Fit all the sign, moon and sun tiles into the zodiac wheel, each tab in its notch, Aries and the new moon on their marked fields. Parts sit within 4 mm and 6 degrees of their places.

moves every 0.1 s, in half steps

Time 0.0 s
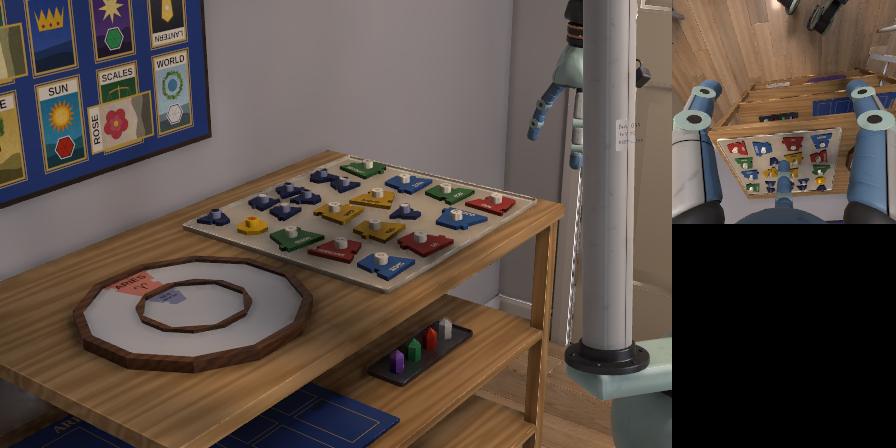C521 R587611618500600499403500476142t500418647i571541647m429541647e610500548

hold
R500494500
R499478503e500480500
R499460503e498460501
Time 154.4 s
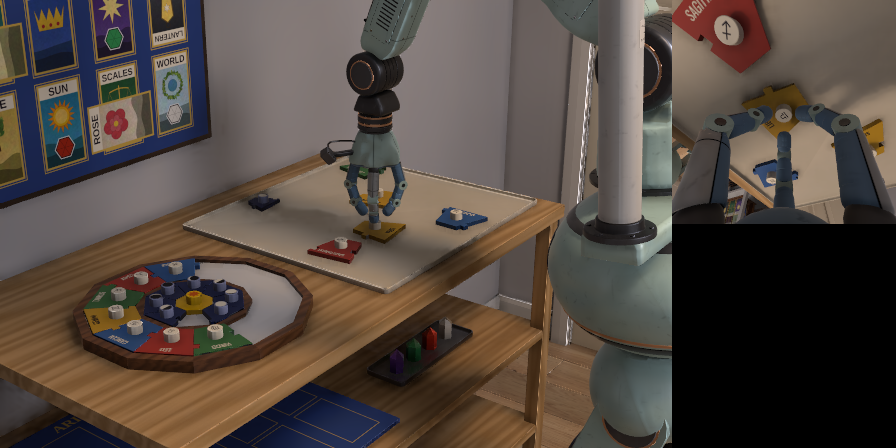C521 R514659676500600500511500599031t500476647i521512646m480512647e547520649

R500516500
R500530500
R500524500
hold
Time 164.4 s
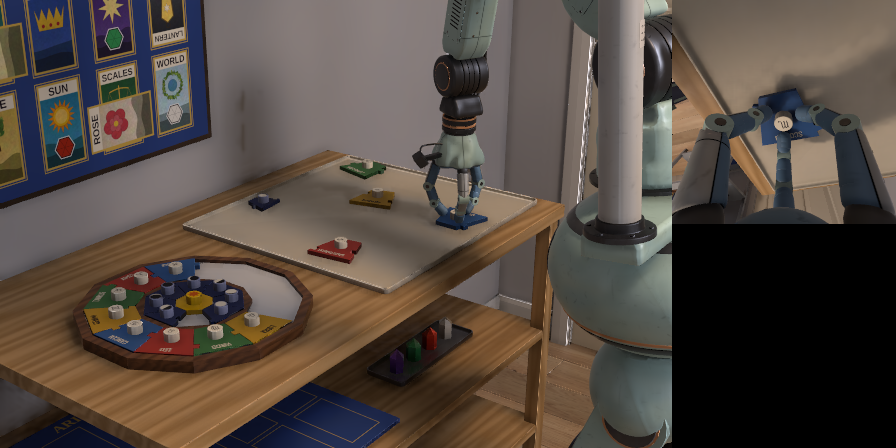C521 R551663686500600500490500599032t500476647i521512646m479512647e564518661

Rt500507500i495498500m505497500
Rt500503500i499499500m502499500
Rt500506497i493496497m507496497
Rt500506500i496498500m504498500
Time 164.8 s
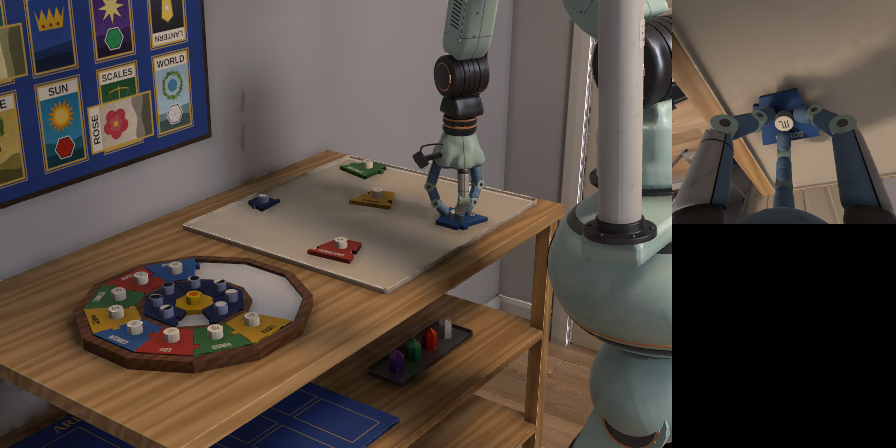C521 R551663686500600500490500600024t500481646i517510646m482510646e564518662

Rt500504501
Rt500498501i501501501m499500501
Rt500502497i494496496m506496496
Rt500508495i489493493m512493493
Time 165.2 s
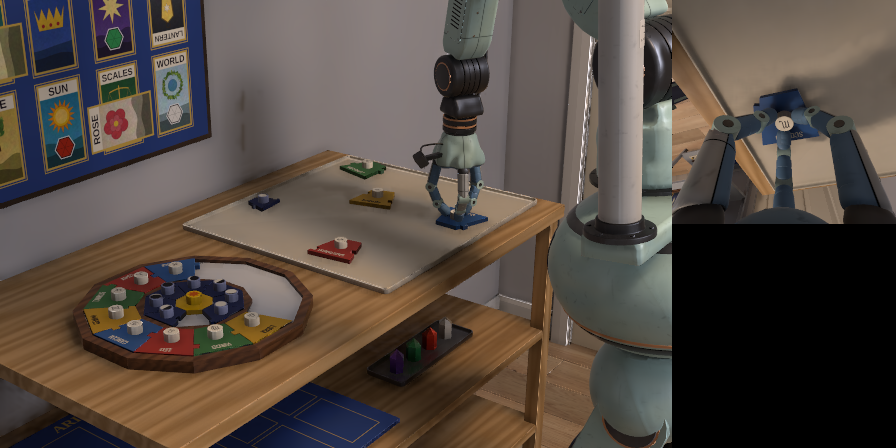C521 R551663686500600500490500599019t500483646i515509646m484509646e564518661

R500498500t500511494i487492492m514492492
R500490500m513493493
R499480498t500509496i488494494
R492468491500504500500
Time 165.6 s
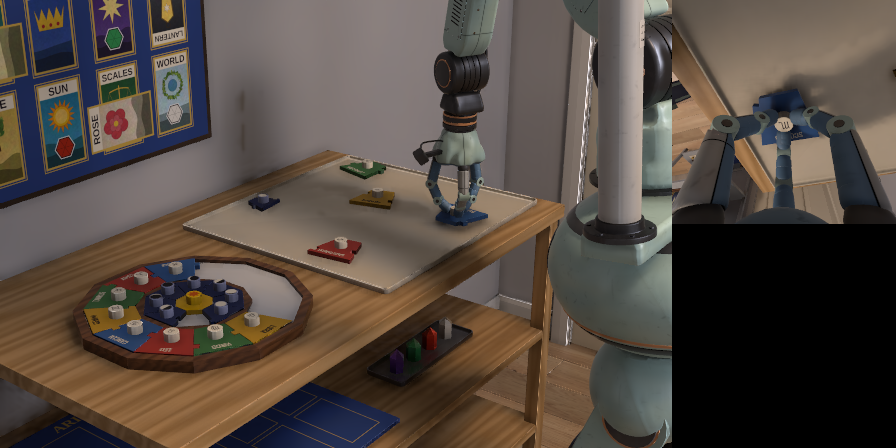C521 R551661686500600500490500599016t500484645i514508644m486508645e565516660

R479460478500508500500
R458458455500514500500
R440464434500520500500
R427478421500526500500
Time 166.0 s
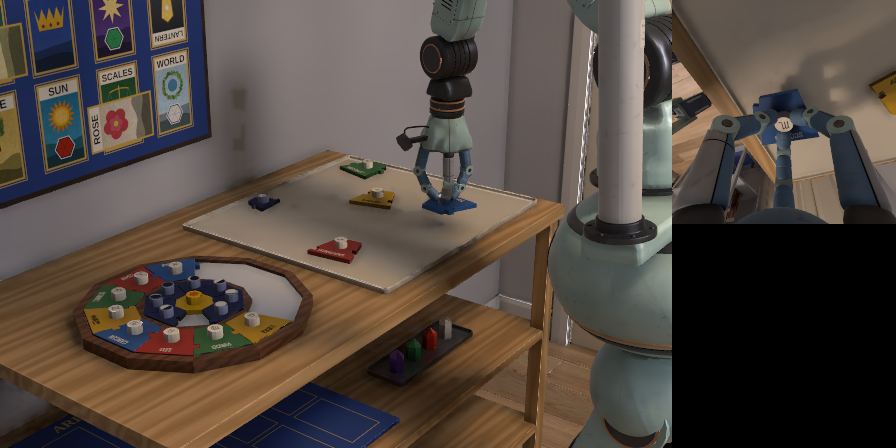C521 R543653676500600500500500600016t500484645i514508644m486508645e562509650

R422490412498528501500
R421498410498530501500
R420500409498530501500
R418500410498530501500
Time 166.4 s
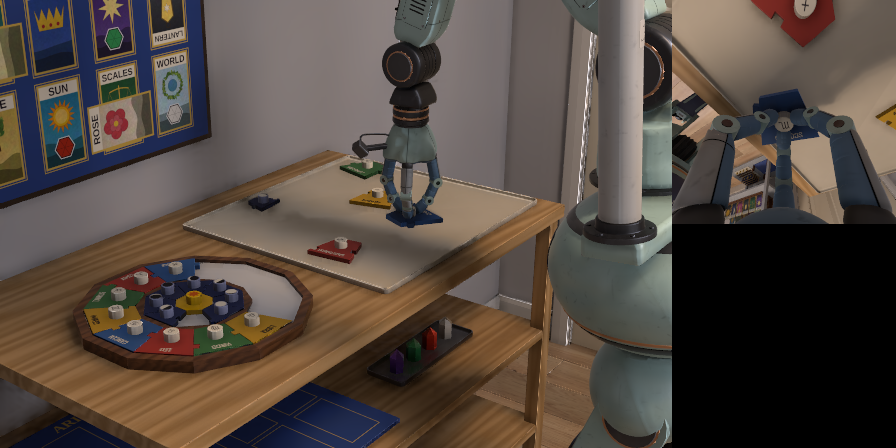C521 R526651657500600500522500598016t500484645i514508644m486508645e552508638

R421500410498530501500
R421500410498530501500
R419500411498530501500
R419500411498530501500
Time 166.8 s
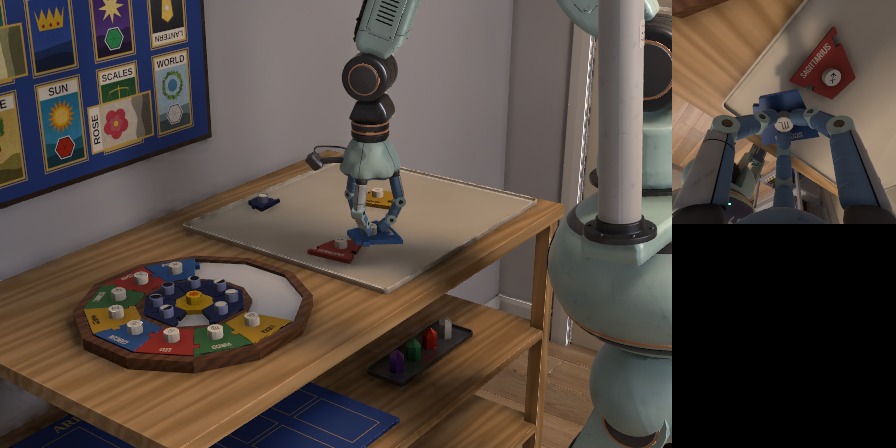C521 R508651637501600500543499590016t500484645i514508644m486508645e543509626

R418500410498530501500
R421500410498528501500
R421500410498528501500
R422502412500528500500
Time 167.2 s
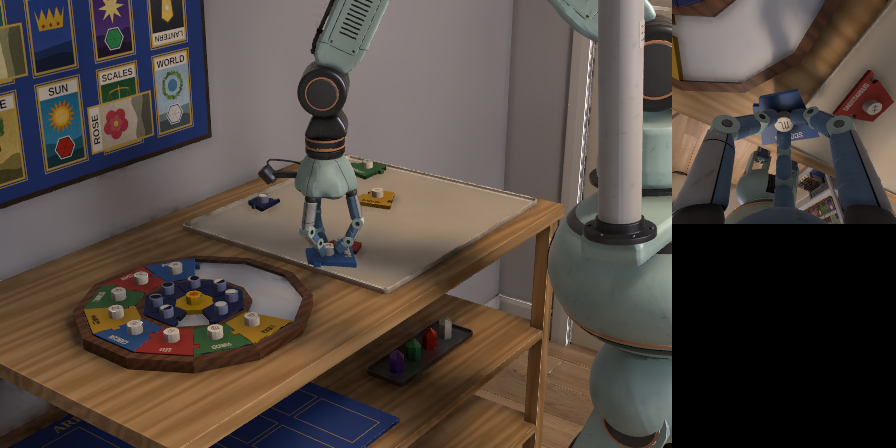C521 R491651618501600500561499579016t500484645i514508644m486508645e535514614

R420504413500530500500
R426510419498528501500
R437516429498524501500
R456522452499516503500
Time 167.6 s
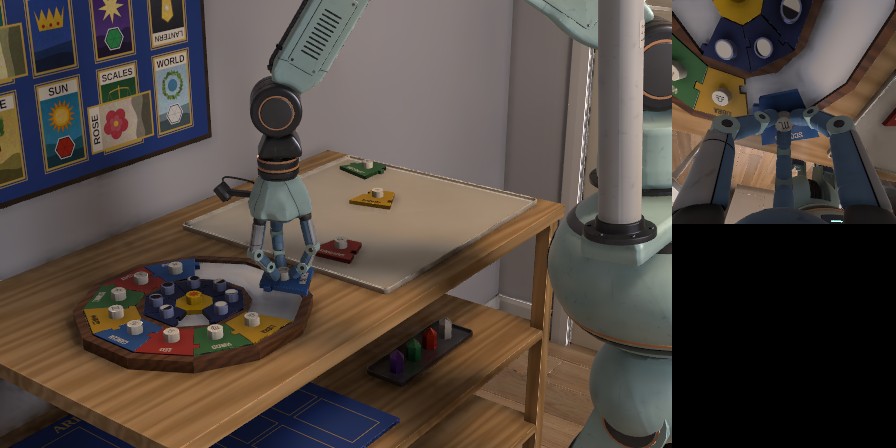C521 R475654600502600500576499565016t500484645i514508644m486508645e528522603

R477522474499508503500
R491520489
R497514499
R501508502
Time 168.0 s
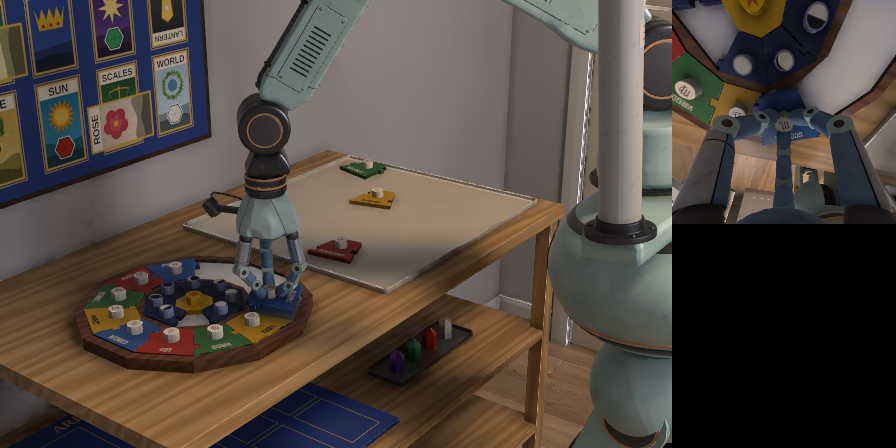C521 R472658596501600500578500562016t500484645i514508644m486508645e525526601

hold
hold
hold
R500504500499498498500
R498508501498496497500
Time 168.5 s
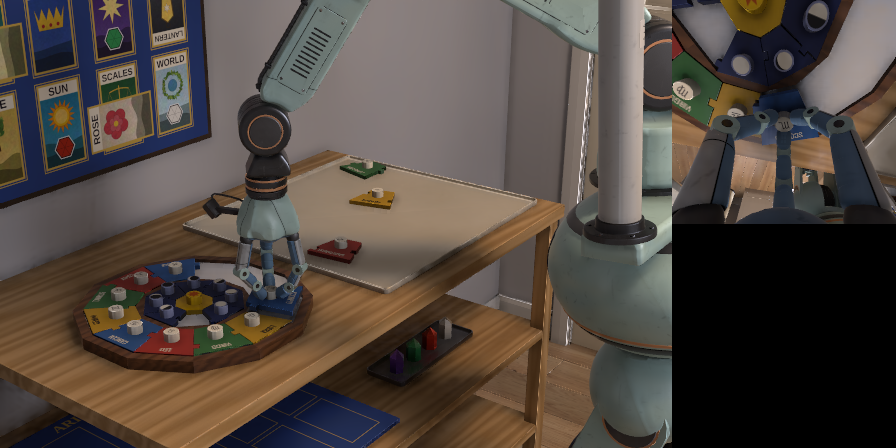C521 R472658596501600500578500563016t500484645i514508644m486508645e525526601

R499512503
R501514502
R500512500
R499508498
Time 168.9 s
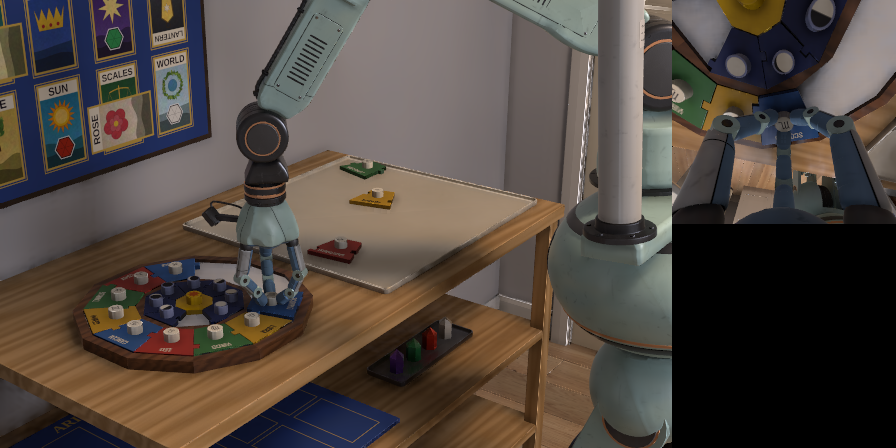C521 R472661597502600499577499563016t500484645i514508644m486508645e523529602

hold
hold
hold
Rt500505498i494497498m507496497
R500500500499500498500t500499500i499500500m501500500
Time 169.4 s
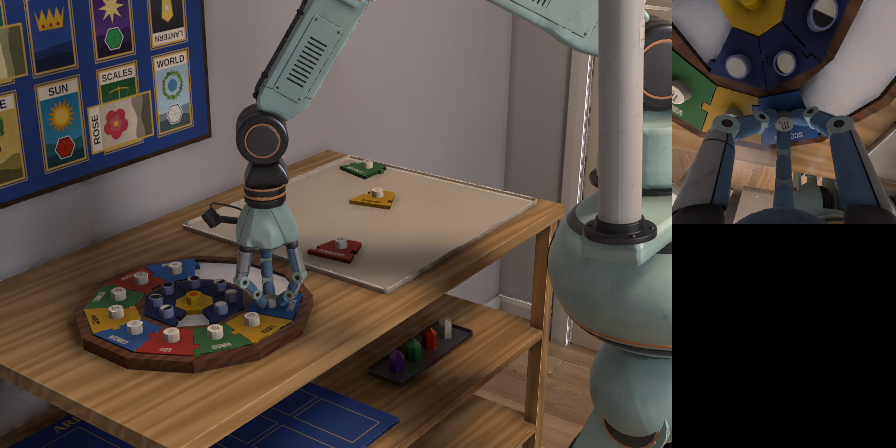C521 R472662596502600499577499563017t500484645i514508645m486508645e523529602

Rt500498500i502501500m498501500
Rt500497500i503502500m497502500
hold
Rt500498500i501501500
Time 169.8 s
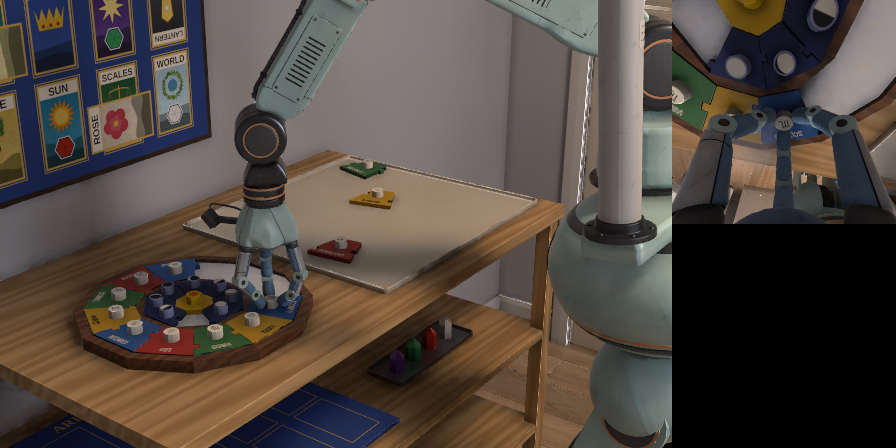C521 R472662596503600498577499563024t500480645i517510645m483510645e523529602

Rt500497500i502501500m498501500
Rt500497501i502501501m498501501
R500498500t500497501i503501501m498502501
R500492500i502501501m498501501
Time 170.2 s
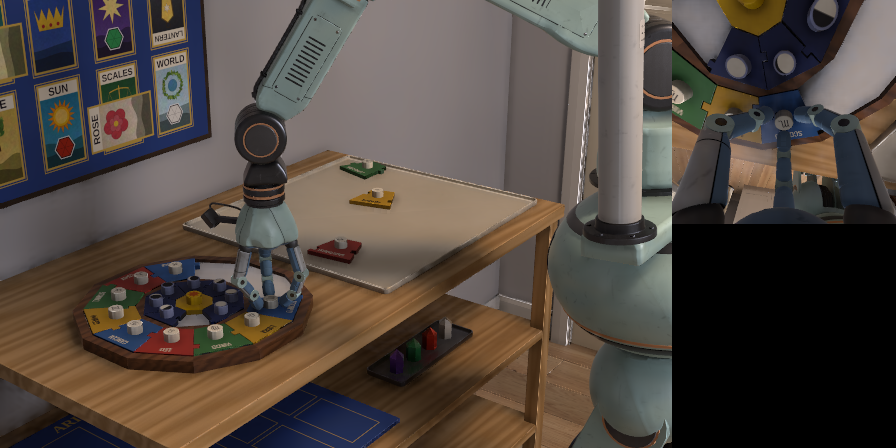C521 R472661596503600498577499563029t500477646i519511646m481511646e523529602

R502482503
R505474508
R512472528
R524476553501498502500
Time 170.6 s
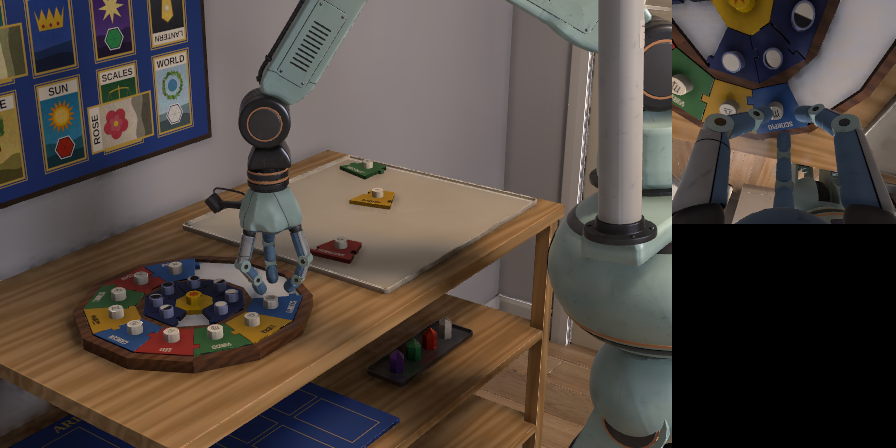C521 R474656601502600499577499564031t500476646i520511646m480511647e526525603

R536482581501496502500
R545490599500496500500
R551496608500496500500
R553498611
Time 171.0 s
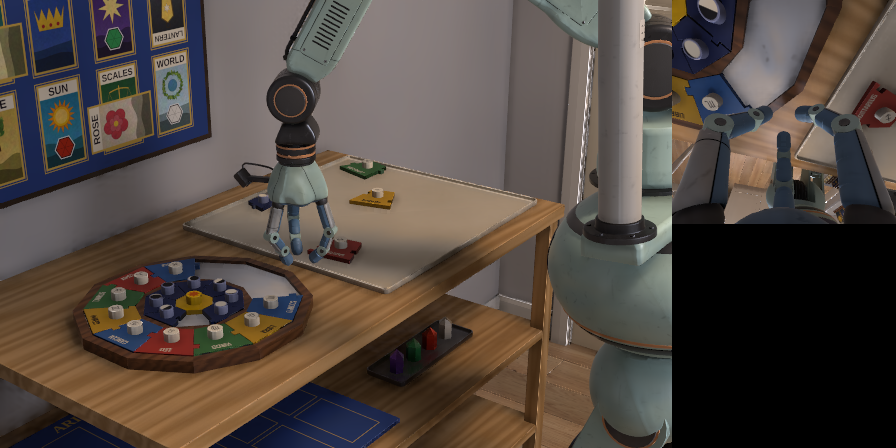C521 R484654622501600498575500566031t500476646i520512646m480511647e531519615

R552500614503498501500
R552502614503496501500
R548506604
R545510595502498499500
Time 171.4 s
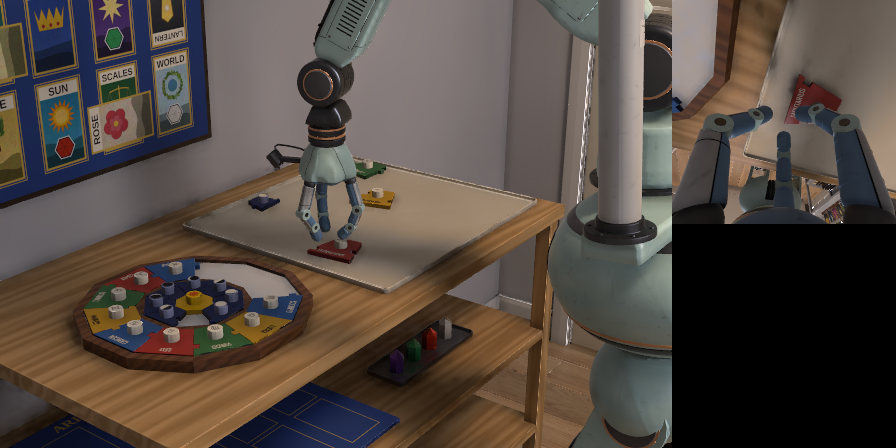C521 R495655646500600499574500567031t500476646i520512646m480511647e537518629

R534514573502496499500
R520518547
R509518522
R504514507
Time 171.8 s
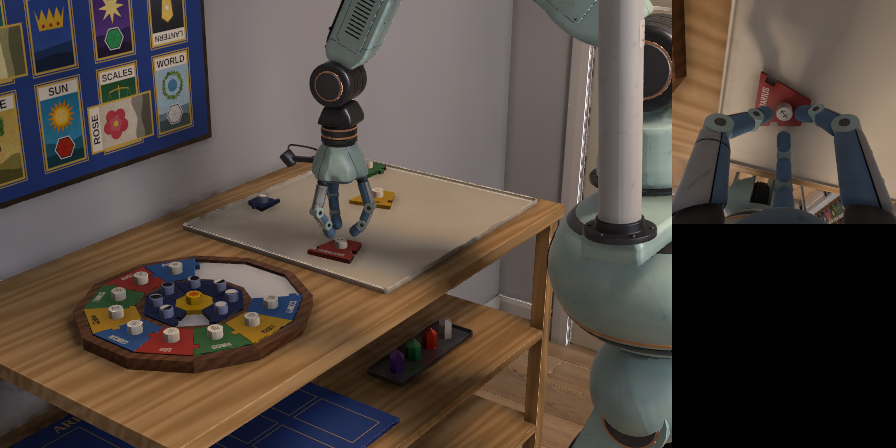C521 R499658655501600499573500569031t500476646i520512646m480511647e538520636

R501508502
hold
hold
hold
R499516498
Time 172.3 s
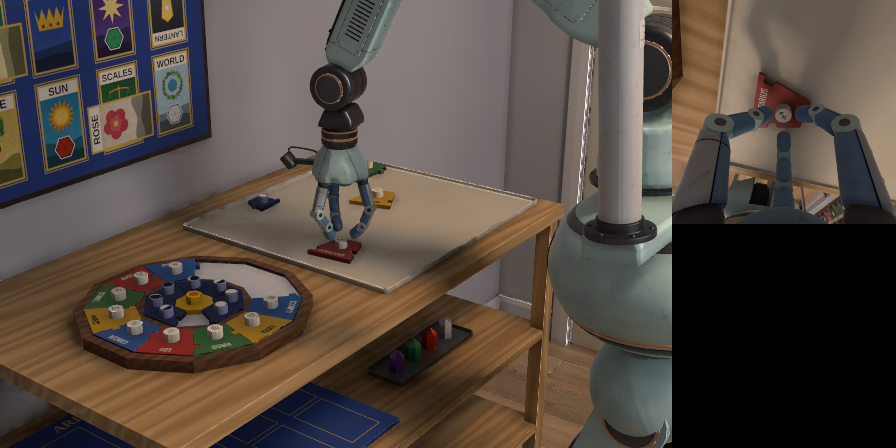C521 R499659655501600500573500569031t500476646i520512646m480511647e538521636

R499530498
R500524500
hold
hold
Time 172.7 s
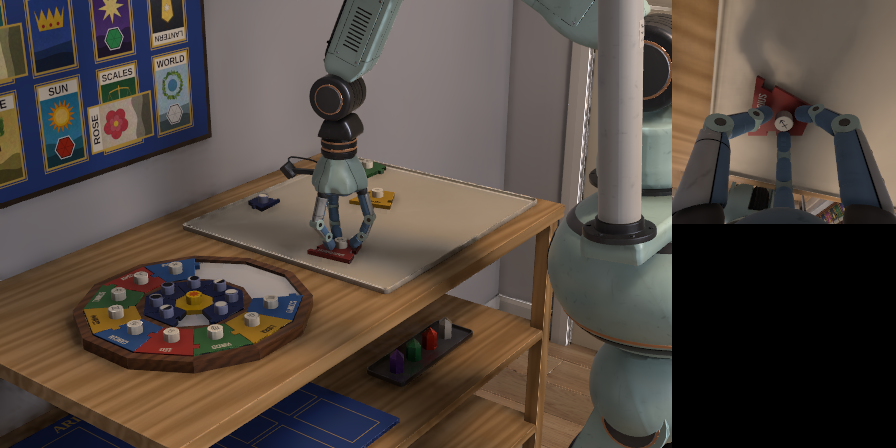C521 R499663655501600500573500569031t500476646i520512646m480511647e536524637

R500500500
Rt500505500i496497500m504498500
Rt500510500i492495500
Rt500505500i496498500m505498500
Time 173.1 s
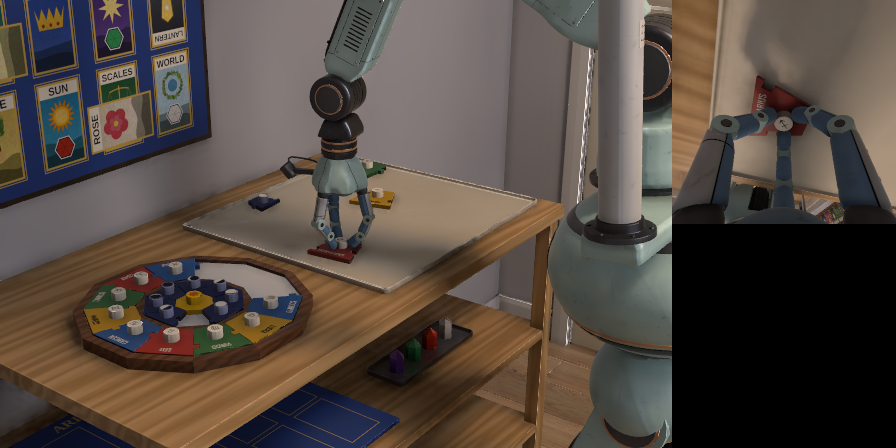C521 R499663655501600500573500569020t500483647i516509647m483510647e536524637

Rt500505500i496498500m505498500
Rt500501500i499500500m501500500
Rt500505498i493496497m506496497
Rt500510495i487492493m512493493
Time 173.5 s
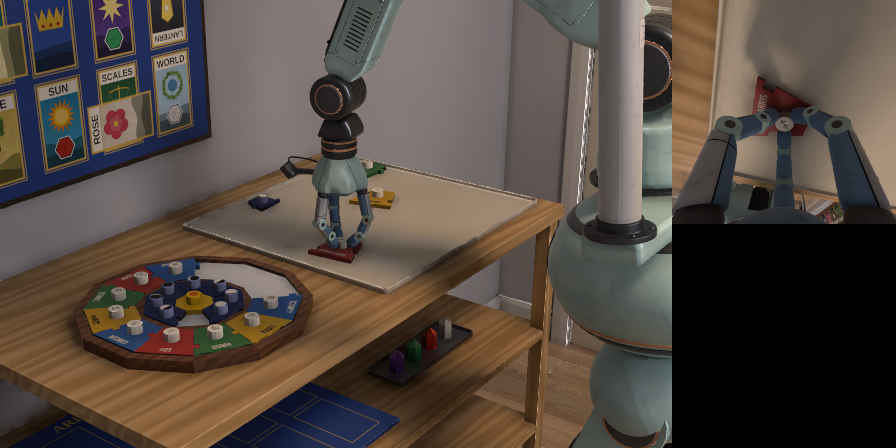C521 R499663655501600500573500569018t500484647i515508647m484509647e536524637

Rt500513493i483490490m516490490
R500498500
R500490500
R499480498m515491492
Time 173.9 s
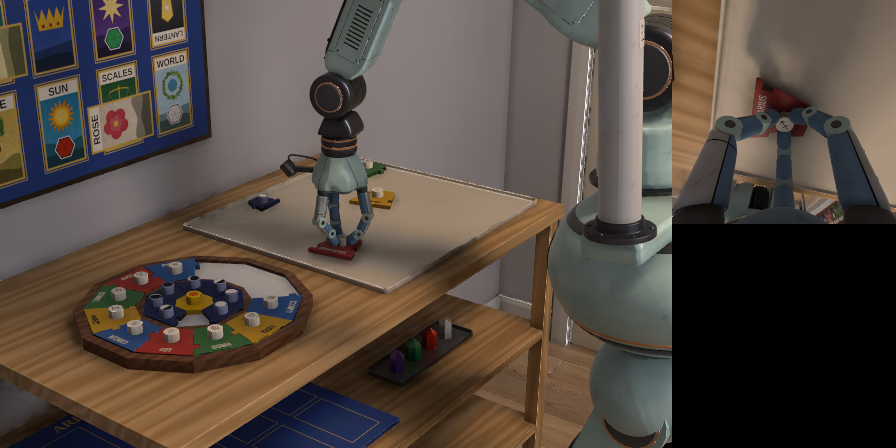C521 R499662655501600500573500569016t500485646i514508646m485509646e536523637

R497468495500492500500
R493458488500480500500
R484458475500458500500
R477464463500440500500
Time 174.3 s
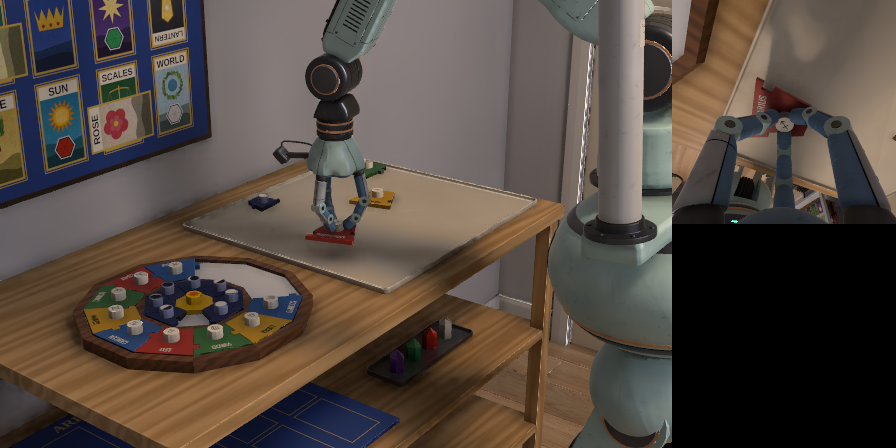C521 R496654651501600500555500583016t500485646i514508646m485509646e539518633

R470476455500428500500
R468488452500420500500
R467498450500420500500
R467500450499420498500
